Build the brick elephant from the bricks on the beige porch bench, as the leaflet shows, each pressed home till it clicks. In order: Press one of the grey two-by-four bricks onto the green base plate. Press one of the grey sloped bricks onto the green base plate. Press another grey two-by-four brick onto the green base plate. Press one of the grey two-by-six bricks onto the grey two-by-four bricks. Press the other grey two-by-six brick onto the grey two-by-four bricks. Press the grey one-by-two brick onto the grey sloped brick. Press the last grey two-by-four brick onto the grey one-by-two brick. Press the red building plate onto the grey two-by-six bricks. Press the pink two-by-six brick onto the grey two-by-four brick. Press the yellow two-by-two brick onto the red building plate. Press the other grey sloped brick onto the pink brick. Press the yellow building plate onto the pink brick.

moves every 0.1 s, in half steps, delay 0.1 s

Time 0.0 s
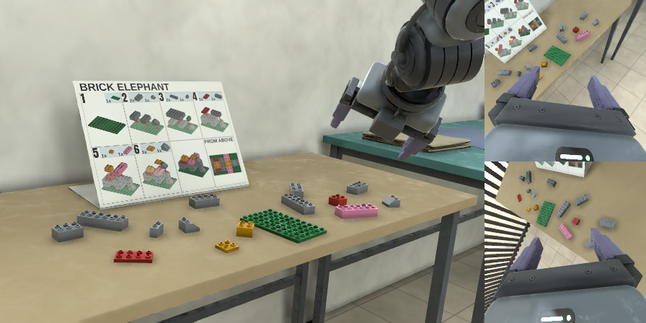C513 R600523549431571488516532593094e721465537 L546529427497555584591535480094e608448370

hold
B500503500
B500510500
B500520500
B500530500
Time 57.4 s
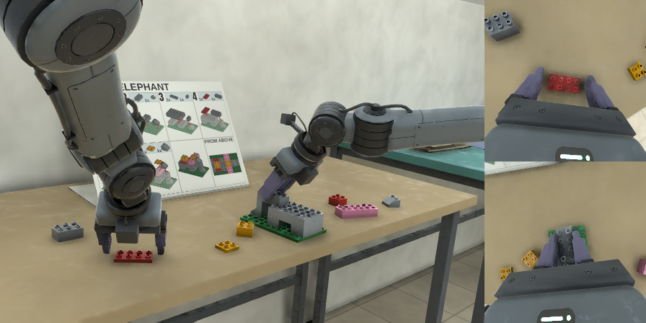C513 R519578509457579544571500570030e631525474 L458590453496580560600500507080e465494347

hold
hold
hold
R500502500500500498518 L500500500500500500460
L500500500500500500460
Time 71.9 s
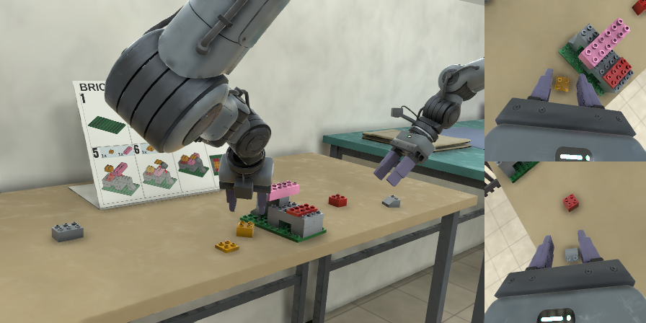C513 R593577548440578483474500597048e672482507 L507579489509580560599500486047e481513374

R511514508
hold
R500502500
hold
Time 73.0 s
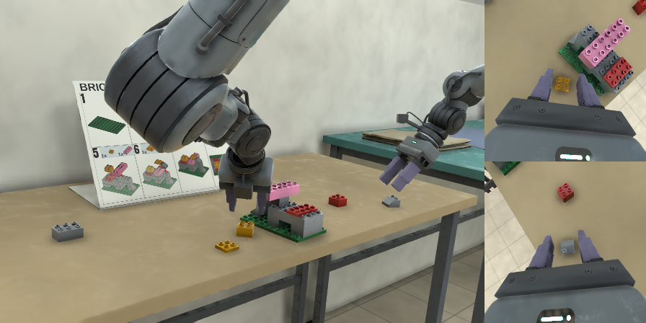C513 R595579549439578485476500597048e672483507 L507579489509580559599500486047e481513374

hold
L500514500
L500530500
L500540498
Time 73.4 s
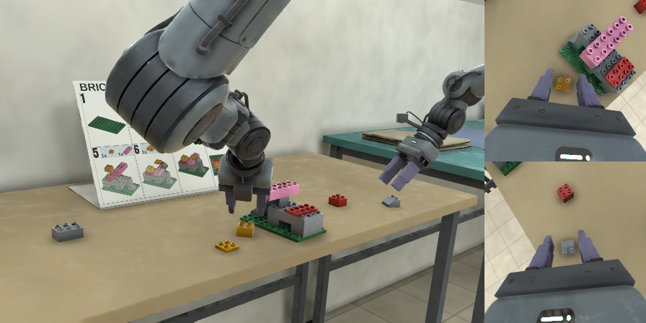C513 R595579549439578485476500597048e672483507 L507582490508580559599500486047e481513374

L500540498
L500528498
L500516500
hold
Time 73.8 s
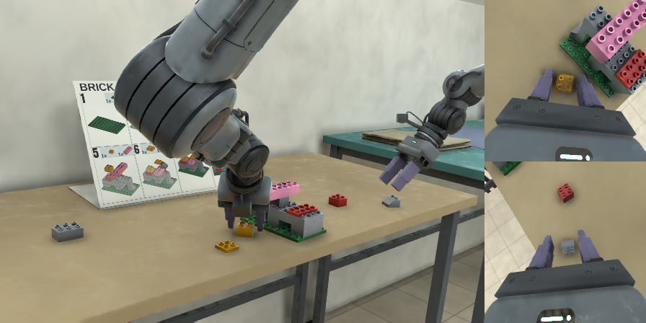C513 R595579549439578485476500597048e672483507 L507589489509580560599500486047e483514375

hold
hold
L500500500500502500460
L500500500500502500460
L500500500500500500460
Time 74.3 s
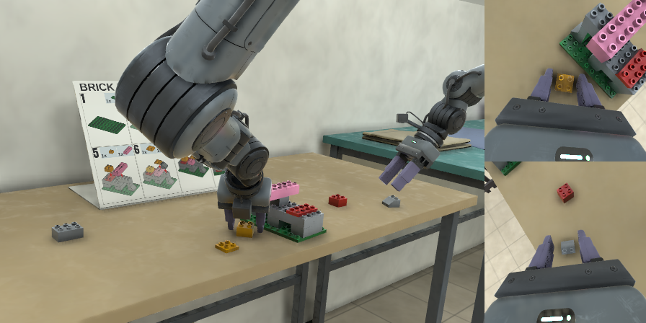C513 R595579549439578485476500597048e672483507 L507589489509580559599500485047e483514375

hold
L500500500500500500460
L500500500500500500469
hold
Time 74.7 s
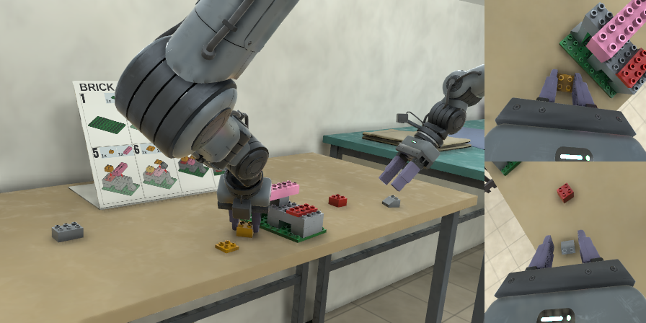C513 R595579549439578485476500597048e672483507 L507589489509580559599500485030e483514375

hold
L500492500
L500474500
L500452500
L500434500e487492492
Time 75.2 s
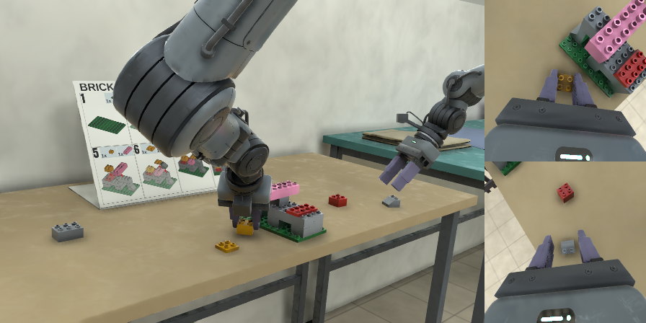C513 R595579549439578485476500597048e672483507 L507585489509580559599500486030e481513374

L510420504500506500500
L525414506500516500500
L539422510500526500500
L551442512500532500500
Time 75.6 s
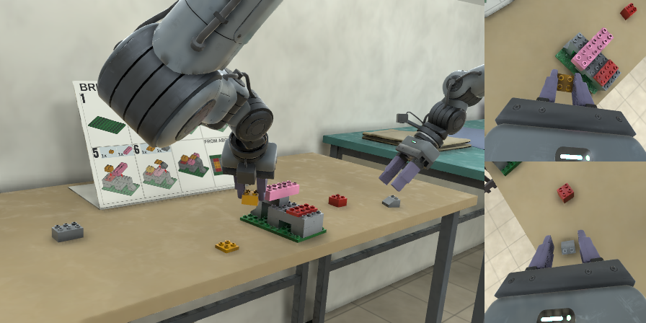C513 R595579549439578485476500597048e672483507 L510568490513580559598500478030e478510376

L557462511498534500500
L559478511498536500500
L557492511500536500500
L555504511500534500500
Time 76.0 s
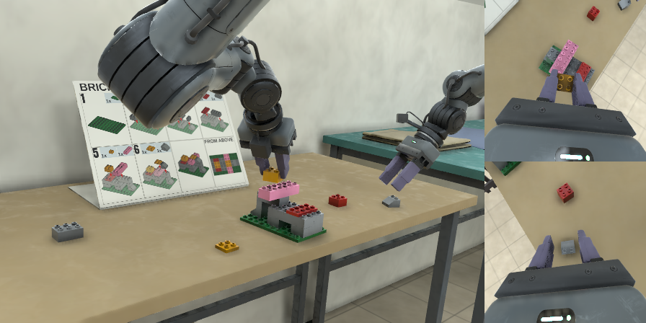C513 R595579549439578485476500597048e672483507 L522560492528580553588500453030e477508385

L553518508500534498500
L549530510500532498500
L539542508500524500500
L528546504500516500500e524510518
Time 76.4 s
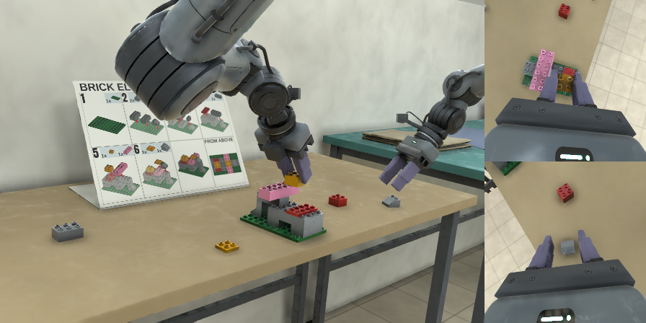C513 R595579549439578485476500597048e672483507 L533564494539580546576500435030e480508392

L514540500500508500500
L504526501
L500512500
L500504500500500500500
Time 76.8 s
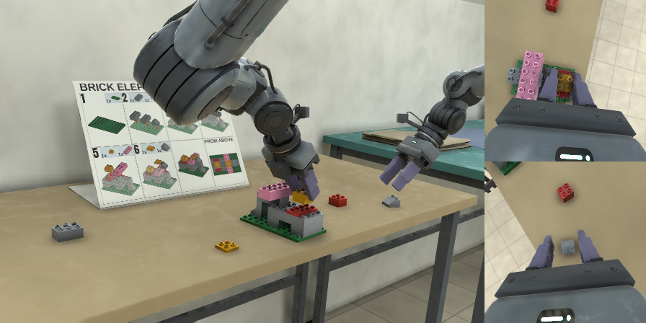C513 R595579549439578485476500597048e672483507 L536572495543580543571500429030e484509395

hold
hold
hold
L500506500
L500512500
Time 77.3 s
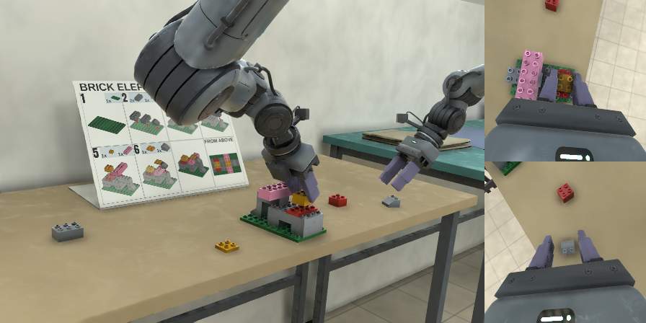C513 R595579549439578485476500597048e672483507 L536573495543580543571500429030e484509395

L500512500
L500510500
hold
hold
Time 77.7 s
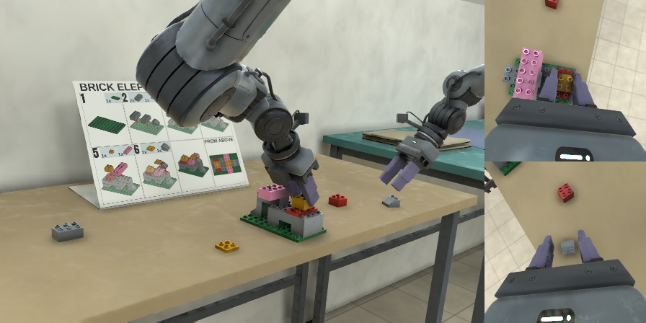C513 R595579549439578485476500597048e672483507 L536575495543580543571500429030e484510395

hold
R500516500 L500506500
R502532500500502500500 L500512500
R500542500 L500516498
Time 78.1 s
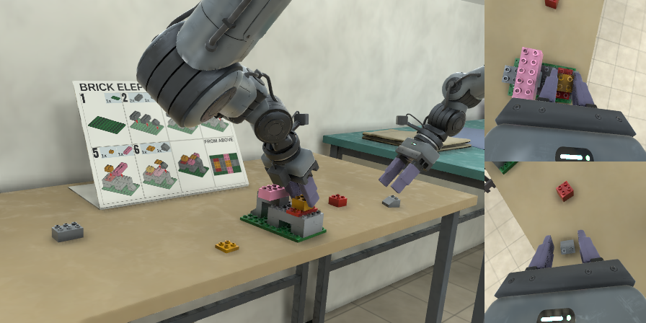C513 R595582549439578485476500597048e670485507 L536575495543580543571500429030e484510395

R502544498 L500518498
R500532498 L501516496
R502518500 L501516496
hold
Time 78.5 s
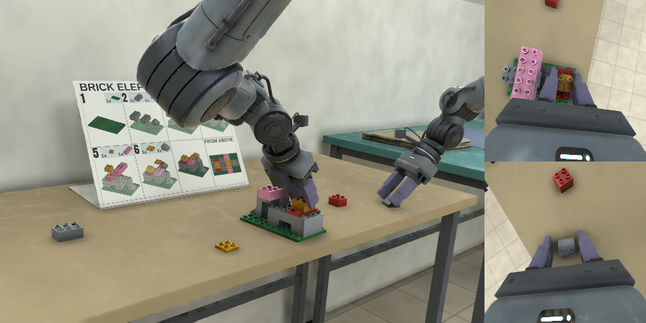C513 R595589549439578485477500597048e666489506 L536576495543579543571500429030e484510394

hold
L500510498
L500504500
L500502500
hold
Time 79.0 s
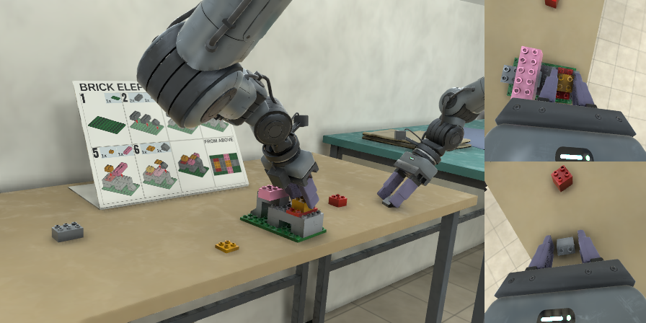C513 R595589549439578485477500597048e666489507 L536576495543580543571500429030e484510395

hold
R500500500500500500460 L500502500500500500517
R500500500500500500460
R500500500500500500460
hold
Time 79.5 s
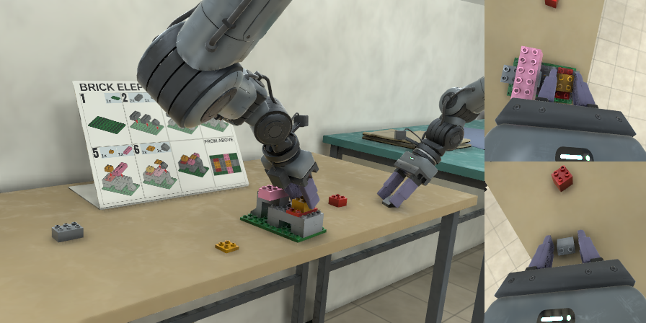C513 R595589549439578485477500597048e666489507 L536576495543580543571500429047e484510395

hold
hold
R500500500500500500460
R500500500500500500469
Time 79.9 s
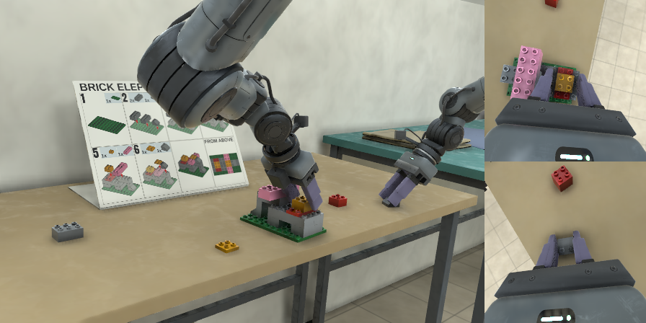C513 R595589549439578485477500597030e666489507 L536576495543580543571500429047e484510395

hold
hold
R498492498 L500492500
R493476495500502500500 L500476500
R477466490500510500500 L493462495
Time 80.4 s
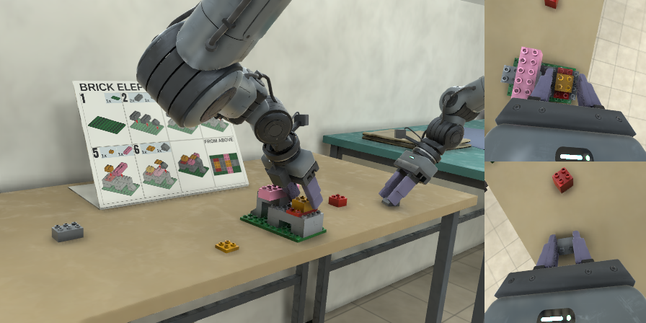C513 R595587549439578486477500597030e668487506 L537574495543580543571500429047e484509395

R453462478500518500500 L482454487500502500500
R428464467500524500500 L462464474
R415464462500530502500 L440484458500502500500e467490454
R407466459500534502500 L427502448500502498500e467492442
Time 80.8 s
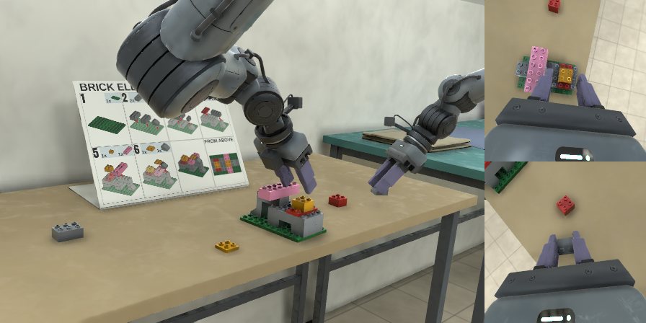C513 R581579543437578497495500600030e673487503 L528567490543580543570500429047e477507389

R408468457500534500500 L427512446500502498500e469488440
R408470457500534500500 L427518448502504498500
R407472459500534500500 L427522450
R408474457500534500500 L431526451
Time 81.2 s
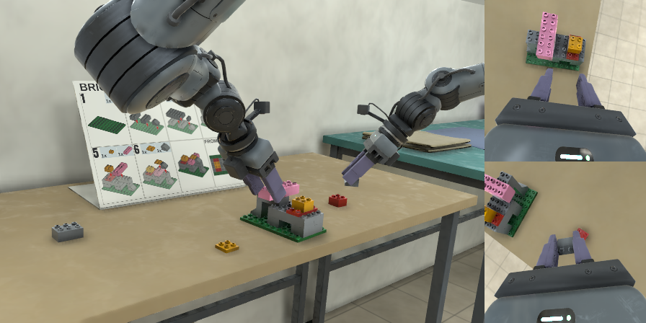C513 R560572534439578513521500598030e670494499 L512570478545579543568500427047e471504376

R408476457502532500500 L436528456500502498500
R407476459502532500500 L447530463
R407478459500534500500 L460528473
R408480457500534500500e418564469 L475524482
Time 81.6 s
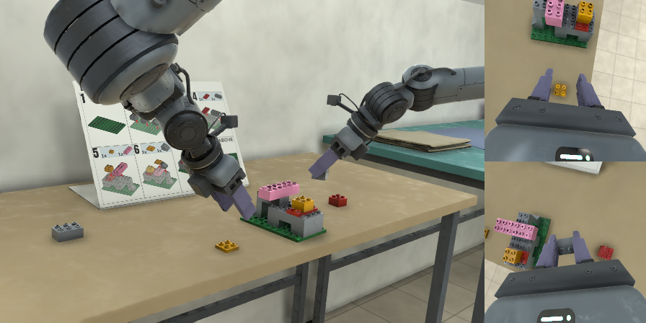C513 R542567526443578526542500591030e661503497 L501576470546578542568500427047e468502370

R409482457500534500500 L489518490
R411488458500534500500 L497510495
R417492463502532500500 L500504502
R436506470502524500500
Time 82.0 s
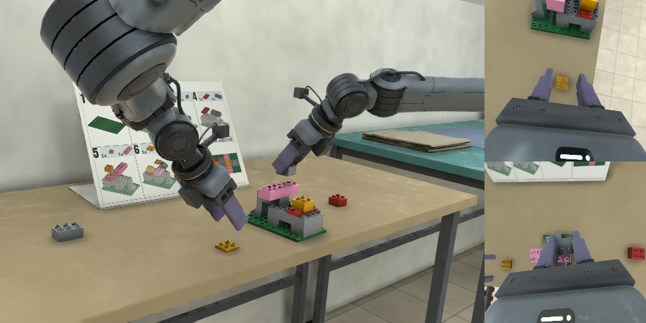C513 R520564515452578541566501575030e636516491 L499579469546578542568500426047e468502369

R462526482500514500500 L500500502
R485532494500506500500
R496524497
R500512500
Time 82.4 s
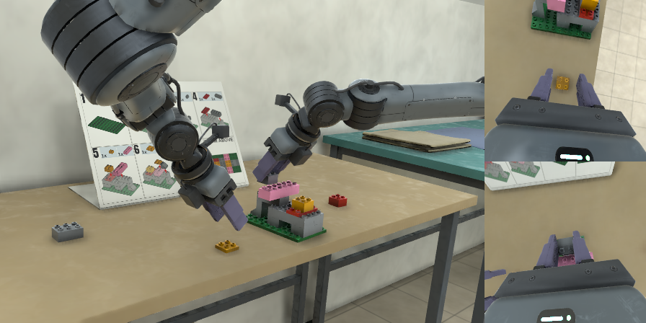C513 R515569513455578544571500571030e629516492 L499579469546578542568500427047e468502369

R500506500
hold
hold
hold
R502506498500502500500
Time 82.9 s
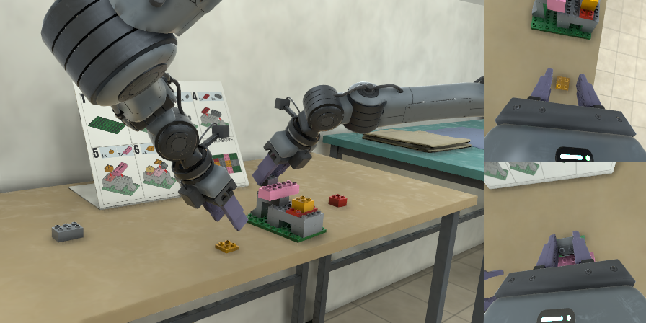C513 R515570513455578544571500571030e629516492 L499579469546578542568500427047e468502369

R502512498
R502512498
R500510500
hold
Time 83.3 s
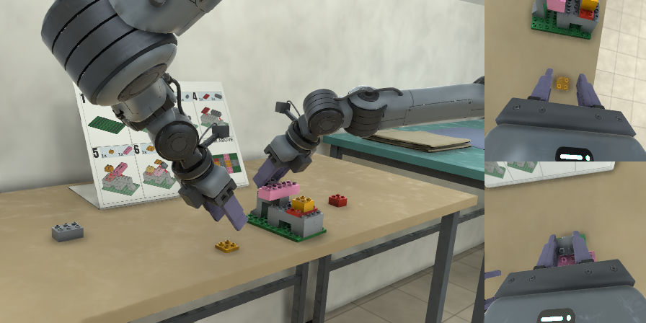C513 R515572513456578545571500570030e629516492 L499579469546578542568500427047e468502369

hold
R502502500 L502510500
R502500500 L504520501
R504502501 L504520501502498500500
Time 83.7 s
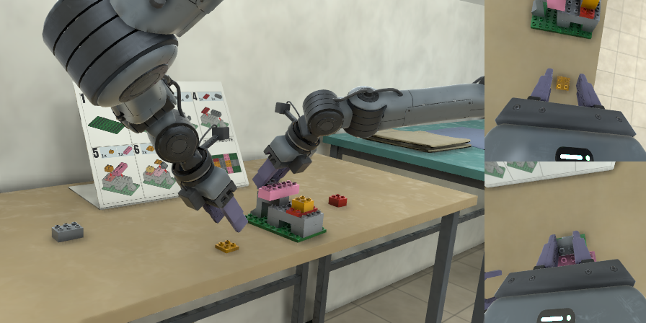C513 R515572513456578545571500570030e629516492 L499581469546578542568500427047e469502369

R502504500 L502516502
R502510500 L500528500
R502516500 L500540500
R502520498 L500534498
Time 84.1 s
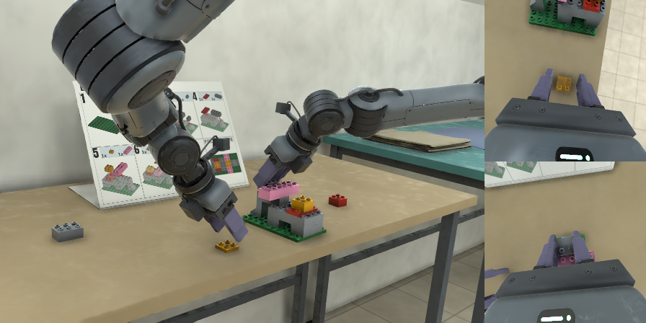C513 R515572513456578545571501570030e629516492 L499586469546578543568500427047e470504370

R502524498 L500518498
L500506498
R504526499
hold
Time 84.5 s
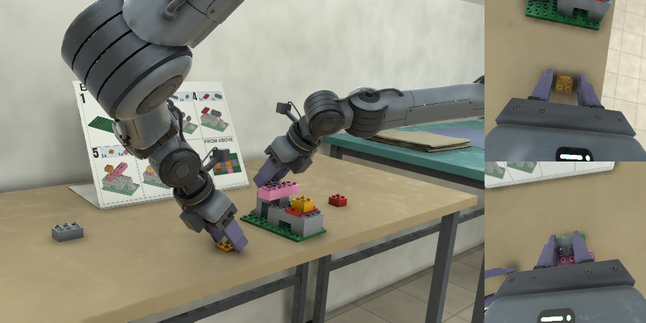C513 R515572513455577545571501570030e629516492 L500590470546578543568501427047e472505371

R504524499
R502518498
R502512500
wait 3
R500506498
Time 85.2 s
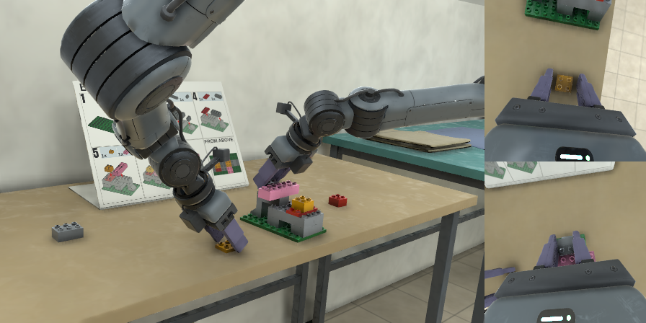C513 R515572513455577545571501570030e630516492 L500590469545578543569500427047e472505371

R502500498
R500502498
R500504500
R500508500
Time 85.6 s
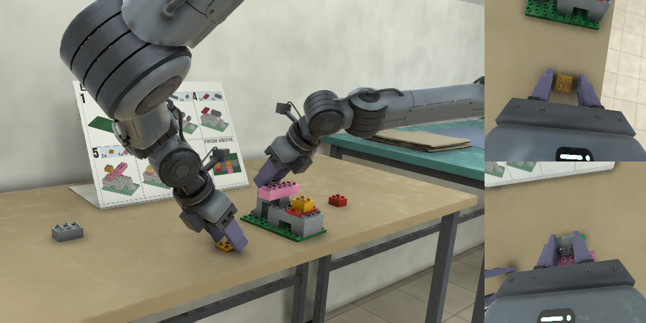C513 R515573513456578545571500570030e629516492 L500590469545578543569500427047e471505371

R502512500
R502516498
R502518498
R502516498
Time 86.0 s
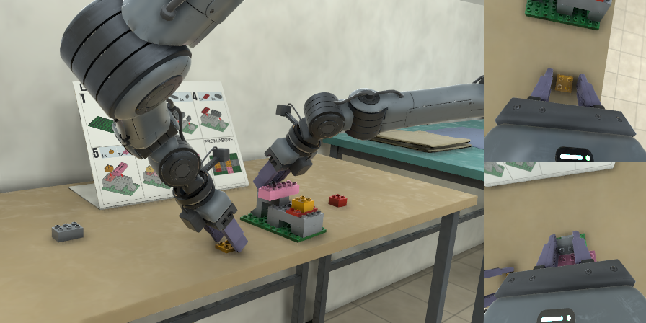C513 R515573513455577545571501570030e629516493 L500590469545578543569501427047e472505371

R504518499
hold
R504516499e500506490
R502510498
R502504500
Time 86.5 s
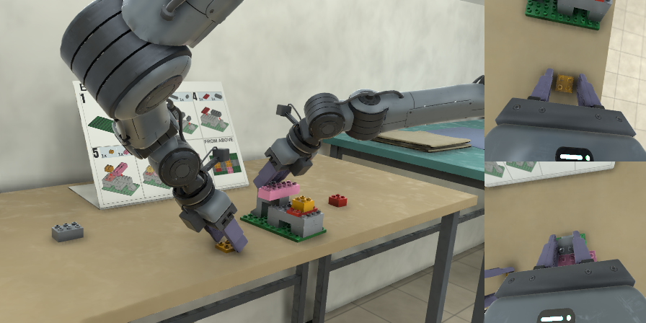C513 R515573513455577545571501570030e629516492 L499590469545578543569501427047e472505371

R500502500
hold
hold
hold
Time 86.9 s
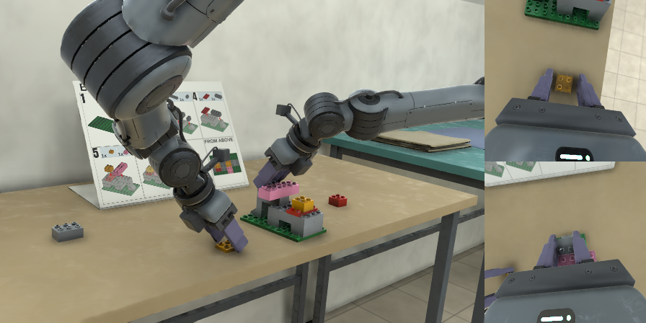C513 R515573513455577545571501570030e629516492 L500590469545578543569500427047e472505371

R502502500500500498517 L500500500500500500460
L500502500500500500460
L500502500500500500460
R500502500 L500500500
L500500500500500500465
hold
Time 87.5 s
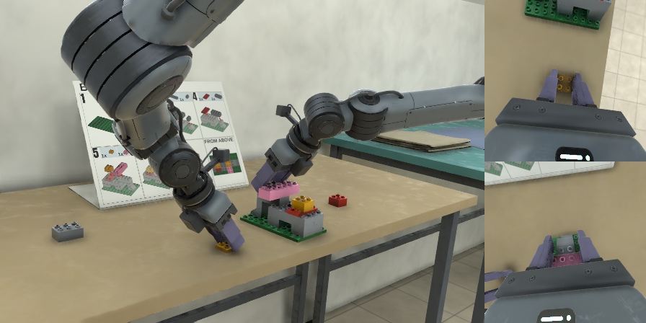C513 R516574513456578545571500570047e629516492 L500590469546578543568500427031e472505371

R500490500 L500492500
R500474500 L502476500
R510458500 L506460511
R525448498500498500500 L516448527e496496510
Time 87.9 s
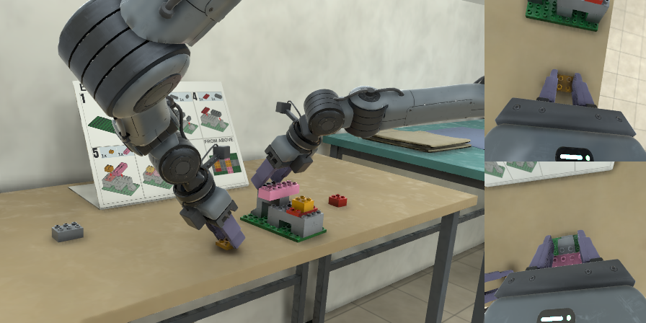C513 R516570513456578545571500570047e631516492 L500586469545578543569500427030e470504371

R553452500 L530442543e500500524
R583466499500496500500 L542444555
R600480497500494500500 L545446564500498500500
R602486496 L548450566
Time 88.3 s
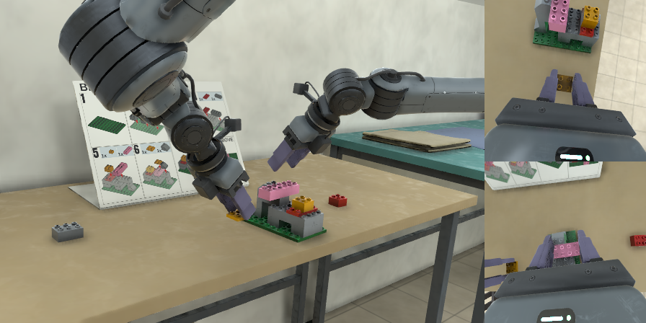C513 R529560512455578544569500572047e648513491 L506574479545578543569501427030e471503378

R600490495500496500500e602460494 L548456568
R602494496500494500500 L548460570
R600496497 L548468570500498500500
R593496498500496500500 L546476570
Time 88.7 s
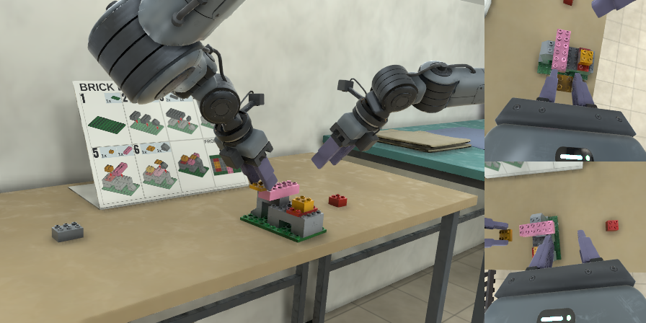C513 R552558511453578542567500574047e670502492 L517564494545578544569501428030e475503393

R579496498500496500500 L537490558
R563498498 L528506541
R543500497500498500500 L518516525500498500500
R525502496 L506516511
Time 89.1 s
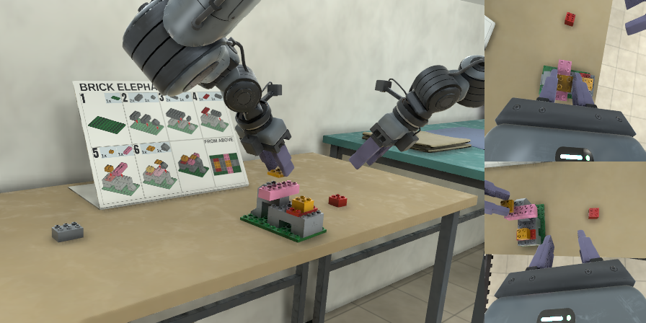C513 R567557510452578541565500576047e680490494 L524563505545578544570500428030e479502402

R512502500 L500510502
hold
R500500500
hold
